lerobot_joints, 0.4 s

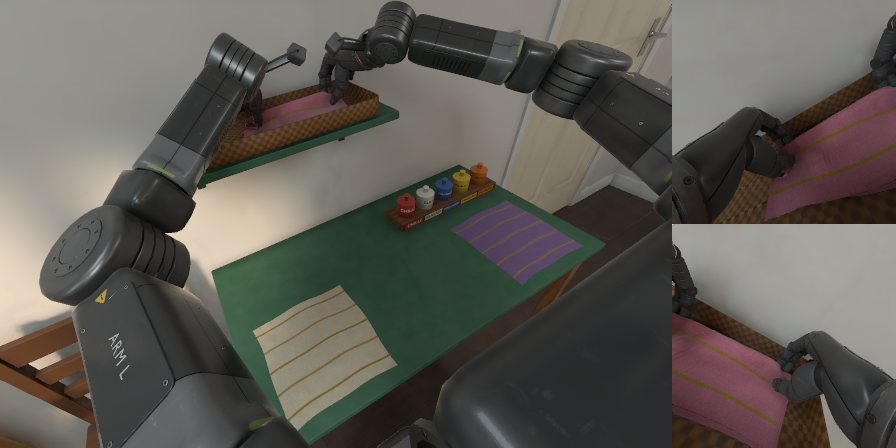R joints 97 30 -80 74 53 -55 54, 706 -130 1177, 39 17 -90, 92 -1 40, 16, tips 15 31 125, 23 62 125, 6 62 126, -10 40 63, -21 39 58. L joints 90 17 -67 69 40 -65 53, 706 55 1177, 39 -14 -91, -92 0 -40, 15, tips 15 -32 125, 24 -61 126, 6 -61 125, -9 -40 65, -21 -39 57. Torso joints 322. Base. Camera 46 190 1416, 69 -30 -66, -48 -87 -10
{"right_j1.pos": 97.5, "right_j2.pos": 29.8, "right_j3.pos": -80.1, "right_j4.pos": 73.7, "right_j5.pos": 52.8, "right_j6.pos": -55.0, "right_j7.pos": 54.4, "right_grip.pos": 16, "right_thumb_x.pos": 15.1, "right_thumb_y.pos": 31.3, "right_thumb_z.pos": 124.7, "right_index_x.pos": 23.4, "right_index_y.pos": 61.7, "right_index_z.pos": 125.4, "right_middle_x.pos": 6.3, "right_middle_y.pos": 62.2, "right_middle_z.pos": 125.5, "right_ring_x.pos": -9.8, "right_ring_y.pos": 40.3, "right_ring_z.pos": 63.1, "right_little_x.pos": -21.0, "right_little_y.pos": 38.6, "right_little_z.pos": 57.6, "left_j1.pos": 90.5, "left_j2.pos": 17.2, "left_j3.pos": -66.7, "left_j4.pos": 69.3, "left_j5.pos": 39.8, "left_j6.pos": -64.7, "left_j7.pos": 52.6, "left_grip.pos": 15, "left_thumb_x.pos": 15.0, "left_thumb_y.pos": -31.8, "left_thumb_z.pos": 124.7, "left_index_x.pos": 23.6, "left_index_y.pos": -61.2, "left_index_z.pos": 125.5, "left_middle_x.pos": 6.1, "left_middle_y.pos": -61.4, "left_middle_z.pos": 125.3, "left_ring_x.pos": -9.5, "left_ring_y.pos": -40.1, "left_ring_z.pos": 64.8, "left_little_x.pos": -21.3, "left_little_y.pos": -39.3, "left_little_z.pos": 56.7, "t1.pos": 321.8, "forward.pos": 0.0, "left.pos": 0.0, "turn_left.pos": 0.0}

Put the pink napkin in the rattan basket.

{"right_j1.pos": 97.2, "right_j2.pos": 29.8, "right_j3.pos": -80.0, "right_j4.pos": 73.3, "right_j5.pos": 51.7, "right_j6.pos": -53.8, "right_j7.pos": 54.3, "right_grip.pos": 30, "right_thumb_x.pos": 15.3, "right_thumb_y.pos": 24.7, "right_thumb_z.pos": 124.6, "right_index_x.pos": 23.4, "right_index_y.pos": 68.4, "right_index_z.pos": 125.6, "right_middle_x.pos": 6.3, "right_middle_y.pos": 68.8, "right_middle_z.pos": 125.7, "right_ring_x.pos": -9.8, "right_ring_y.pos": 40.2, "right_ring_z.pos": 66.2, "right_little_x.pos": -21.0, "right_little_y.pos": 38.6, "right_little_z.pos": 59.6, "left_j1.pos": 90.0, "left_j2.pos": 17.6, "left_j3.pos": -66.8, "left_j4.pos": 69.5, "left_j5.pos": 38.4, "left_j6.pos": -63.2, "left_j7.pos": 53.2, "left_grip.pos": 31, "left_thumb_x.pos": 14.4, "left_thumb_y.pos": -23.5, "left_thumb_z.pos": 124.5, "left_index_x.pos": 23.5, "left_index_y.pos": -68.7, "left_index_z.pos": 125.6, "left_middle_x.pos": 6.2, "left_middle_y.pos": -68.1, "left_middle_z.pos": 125.2, "left_ring_x.pos": -9.5, "left_ring_y.pos": -40.1, "left_ring_z.pos": 66.2, "left_little_x.pos": -21.4, "left_little_y.pos": -39.3, "left_little_z.pos": 59.2, "t1.pos": 321.8, "forward.pos": 0.0, "left.pos": 0.0, "turn_left.pos": 0.0}
